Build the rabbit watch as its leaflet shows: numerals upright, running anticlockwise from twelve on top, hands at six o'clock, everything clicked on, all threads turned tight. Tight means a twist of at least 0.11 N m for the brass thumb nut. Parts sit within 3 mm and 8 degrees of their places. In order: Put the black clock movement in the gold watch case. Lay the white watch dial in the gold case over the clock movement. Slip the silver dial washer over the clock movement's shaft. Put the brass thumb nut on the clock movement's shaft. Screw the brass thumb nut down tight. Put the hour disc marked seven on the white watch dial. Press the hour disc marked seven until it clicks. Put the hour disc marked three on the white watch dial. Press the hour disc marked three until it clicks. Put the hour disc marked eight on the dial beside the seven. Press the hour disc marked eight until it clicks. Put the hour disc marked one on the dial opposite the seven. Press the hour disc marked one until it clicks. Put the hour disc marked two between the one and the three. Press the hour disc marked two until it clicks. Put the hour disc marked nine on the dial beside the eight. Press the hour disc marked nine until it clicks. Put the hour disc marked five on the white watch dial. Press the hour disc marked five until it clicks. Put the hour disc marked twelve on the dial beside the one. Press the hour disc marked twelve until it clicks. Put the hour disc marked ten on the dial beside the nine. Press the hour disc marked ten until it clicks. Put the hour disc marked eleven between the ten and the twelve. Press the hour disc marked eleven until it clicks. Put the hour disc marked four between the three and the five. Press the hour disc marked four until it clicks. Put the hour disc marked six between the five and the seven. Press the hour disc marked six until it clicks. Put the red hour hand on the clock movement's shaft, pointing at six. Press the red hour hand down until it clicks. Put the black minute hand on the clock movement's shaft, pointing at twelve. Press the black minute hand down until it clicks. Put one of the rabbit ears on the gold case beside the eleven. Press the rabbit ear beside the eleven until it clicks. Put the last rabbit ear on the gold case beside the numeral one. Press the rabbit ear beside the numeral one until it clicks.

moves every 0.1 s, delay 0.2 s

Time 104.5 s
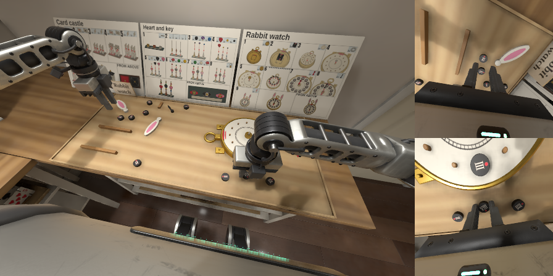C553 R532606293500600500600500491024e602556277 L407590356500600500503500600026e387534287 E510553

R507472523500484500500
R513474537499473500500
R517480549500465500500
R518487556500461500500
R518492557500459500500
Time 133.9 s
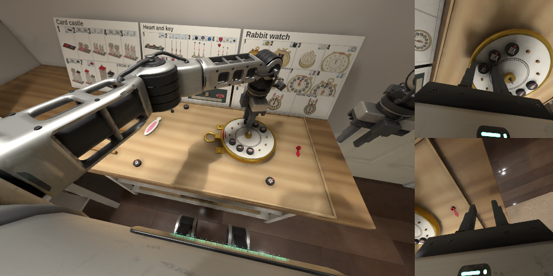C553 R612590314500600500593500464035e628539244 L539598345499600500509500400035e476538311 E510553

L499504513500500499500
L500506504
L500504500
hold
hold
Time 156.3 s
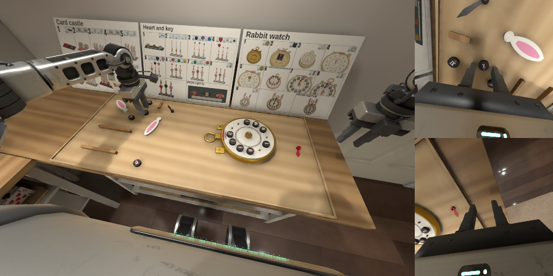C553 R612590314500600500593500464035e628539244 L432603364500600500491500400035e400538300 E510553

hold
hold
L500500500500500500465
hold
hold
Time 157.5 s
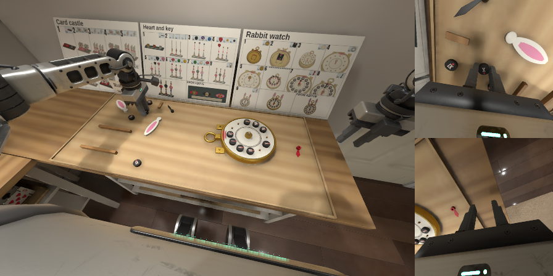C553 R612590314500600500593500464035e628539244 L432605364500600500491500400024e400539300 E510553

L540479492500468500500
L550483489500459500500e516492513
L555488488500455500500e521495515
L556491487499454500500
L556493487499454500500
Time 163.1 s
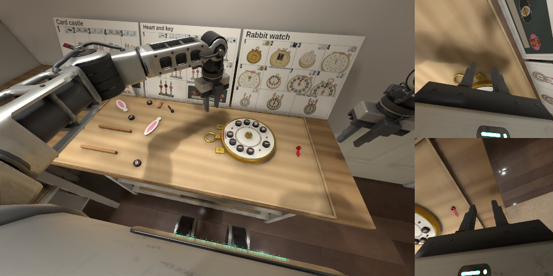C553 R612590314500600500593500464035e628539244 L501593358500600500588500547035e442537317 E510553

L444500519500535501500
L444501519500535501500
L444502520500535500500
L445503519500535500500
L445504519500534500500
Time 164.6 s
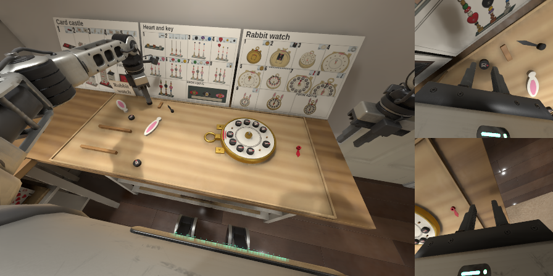C553 R612590314500600500593500464035e628539244 L431601382501600500554499416035e418538311 E510553

hold
L500504500
L500508500
L500512500
L500512500
L500508500
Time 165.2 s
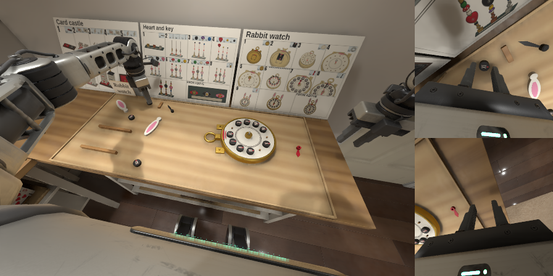C553 R612590314500600500593500464035e628539244 L431604382500600500554500416035e419539311 E510553

hold
hold
hold
L500500500500500500465
hold
hold
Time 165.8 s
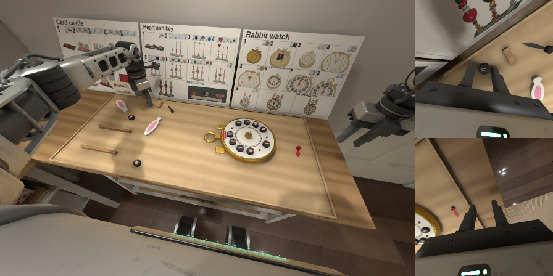C553 R612590314500600500593500464035e628539244 L431606382500600500554500416034e420540312 E510553

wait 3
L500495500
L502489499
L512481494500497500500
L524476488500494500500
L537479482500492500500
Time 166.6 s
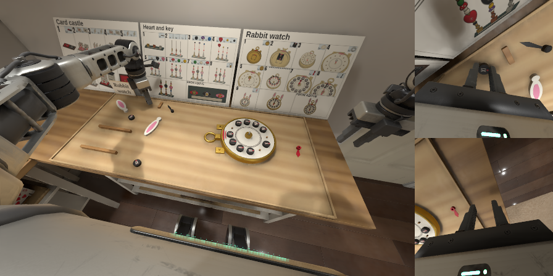C553 R612590314500600500593500464035e628539244 L432603381500600500554500416024e417538311 E510553

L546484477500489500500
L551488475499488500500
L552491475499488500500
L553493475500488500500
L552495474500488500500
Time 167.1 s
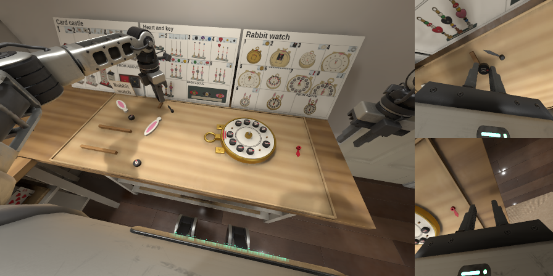C553 R612590314500600500593500464035e628539244 L455594370500600500569500428024e416535311 E510553

L552496474499487499500
L553497475499487499500e525498509
L553498475500488500500
L553499474500488500500
L552501474500488500500
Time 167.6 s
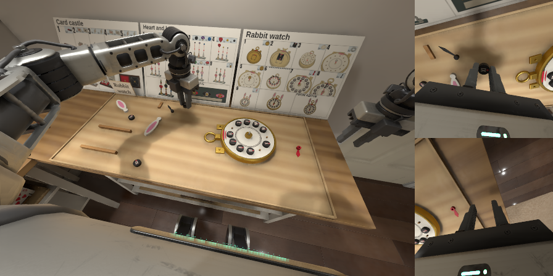C553 R612590314500600500593500464035e628539244 L482591358500600500583500444024e424535314 E510553

L552501475500488500500
L551502475500488499500
L548504476500488499500
L540507480500490500500
L531509486500493500500
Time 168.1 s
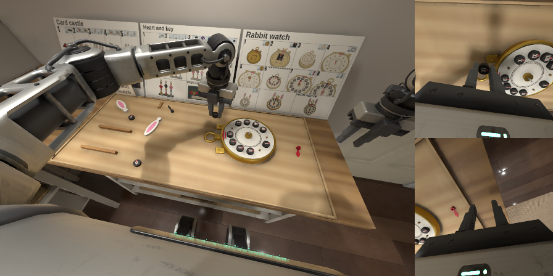C553 R612590314500600500593500464035e628539244 L513592343500600500594500466024e448537317 E510553

L517511493
L505511497
L500507499
hold
L499500501
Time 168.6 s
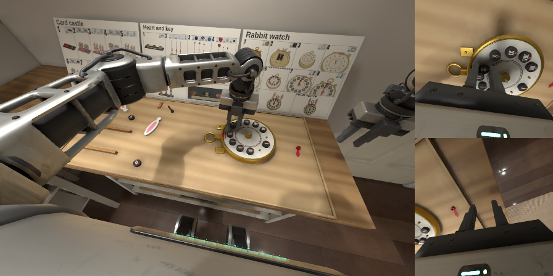C553 R612590314500600500593500464035e628539244 L525597337500600500597500474024e455540317 E510553

hold
hold
hold
L500502501500501500500
L500504501500503500500
L500507500
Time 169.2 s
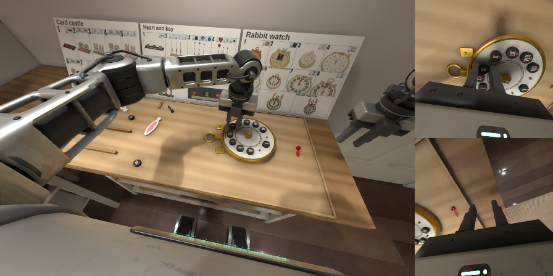C553 R612590314500600500593500464035e628539244 L524597338500600500597500474024e455540317 E510553

L499508500
hold
hold
hold
L500502500500500500511
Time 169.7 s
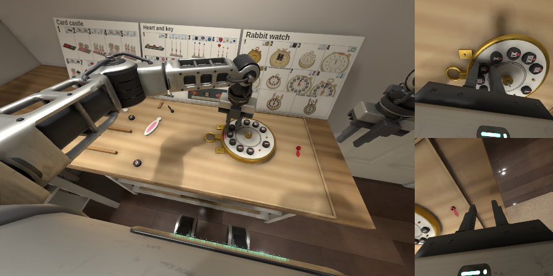C553 R612590314500600500593500464035e628539244 L524600338500600500596500472024e455541316 E510553

hold
L500500500
L500497500
L500494500
L498492501
L491494503
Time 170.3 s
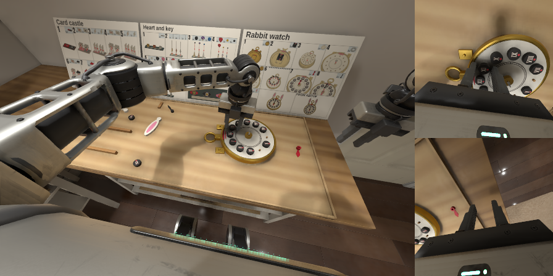C553 R612590314500600500593500464035e628539244 L524599338500600500596500472035e455540316 E510553

L484498506
L487503505
L496506501
L500510500
L500512500
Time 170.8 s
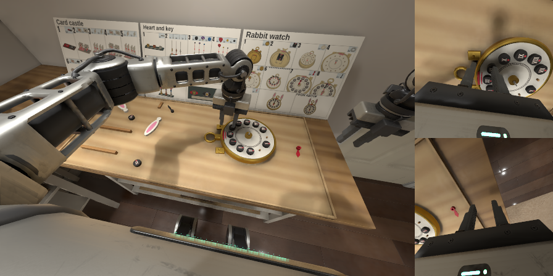C553 R612590314500600500593500464035e628539244 L519598339500600500596500472035e451540317 E510553

L500513500
hold
hold
L500502500
L497494500500499502500
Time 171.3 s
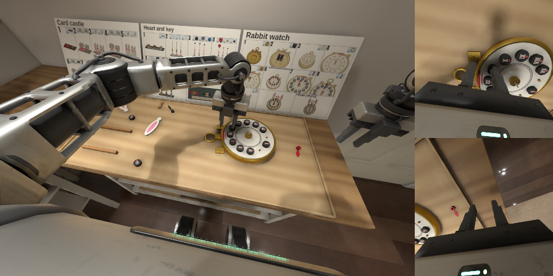C553 R612590314500600500593500464035e628539245 L520599340502600500596499471034e451541317 E510553

L481488503500496501500
L462486507500492500500
L447491510500489500500
L440495511500488501500
L437497512500487501500
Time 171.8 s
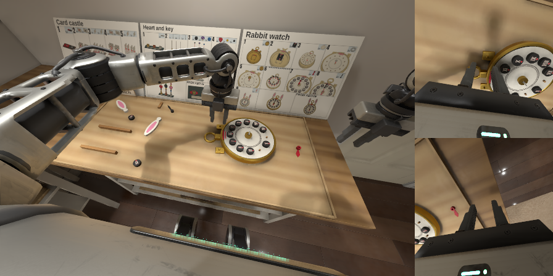C553 R612590314500600500593500464035e628539244 L508594341501600500598499480035e442539317 E510553

L437498512500487500500
L437499511500487500500
L437500511499487500500
L437501512499488500500
L437502512500488501500
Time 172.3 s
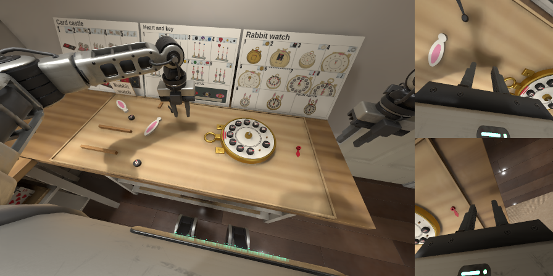C553 R612590314500600500593500464035e628539244 L473593347500600500600500504035e414537310 E510553

L437503511500487501500
L437503511500487500500
L438505511500487500500
L441507511500488501500e483496483
L451510509500490501500e488497487
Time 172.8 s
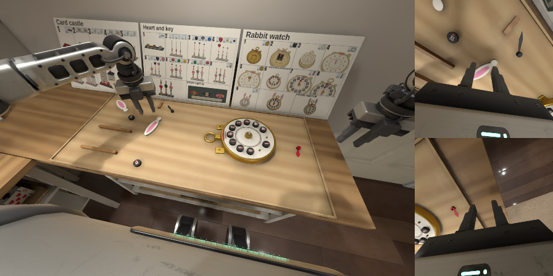C553 R612590314500600500593500464035e628539244 L435595354500600500595500531035e393536295 E510553

L463512507500493500500
L480513504500496500500
L494511501
L501507501
hold
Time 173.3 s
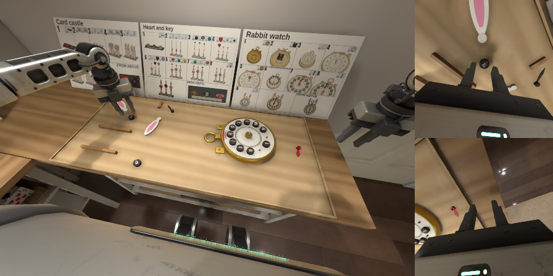C553 R612590314500600500593500464035e628539244 L418601357500600500591500542035e390536291 E510553

hold
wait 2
L500504499
L501508498
L501512499
L501512500
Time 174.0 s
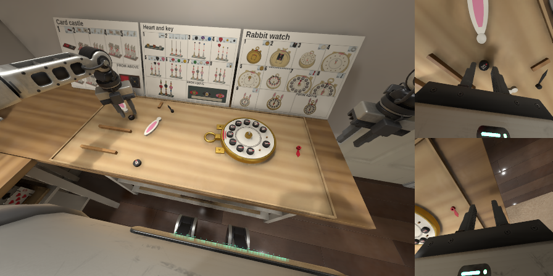C553 R612590314500600500593500464035e628539244 L418603357500600500591500542035e390537291 E510553

L500507500
hold
hold
L500501500500500500465
hold
L500500500
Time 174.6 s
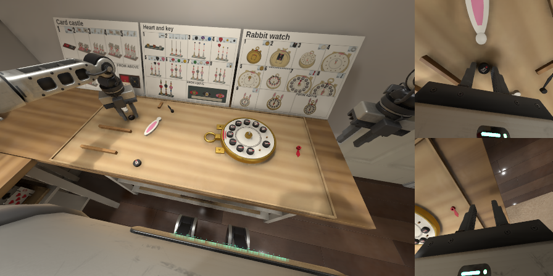C553 R612590314500600500593500464035e628539244 L418606357500600500591500542035e391538291 E510553

hold
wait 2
L500495500
L502489499500501500500
L513482495500505500500
L527478490500509500500
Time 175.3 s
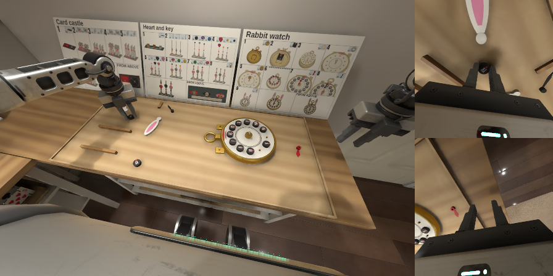C553 R612590314500600500593500464035e628539244 L419605357500600500591500541024e391538291 E510553

L542480486500514500500
L552485482500518500500
L556489481500520500500
L556492480499520500500e517498517
L556494480499520500500
